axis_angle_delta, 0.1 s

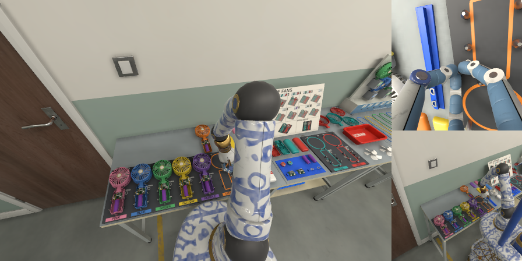R 386 -135 27, -24 -31 -92, 58 71 -39, 4, tips 0 -7 146, 11 5 147, -11 4 147. Base. Camera 41 134 730, 67 -14 -73, -20 -98 0

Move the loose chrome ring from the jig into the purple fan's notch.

position: -0.1 0.1 0.8; rotation: 0.03 0.12 -0.99 0.3; gripper: 0.0; thumb: 0.0 0.0 0.0; index: -0.5 -0.1 -0.2; middle: 0.5 -0.1 -0.2
base: 0.0 0.0 0.0
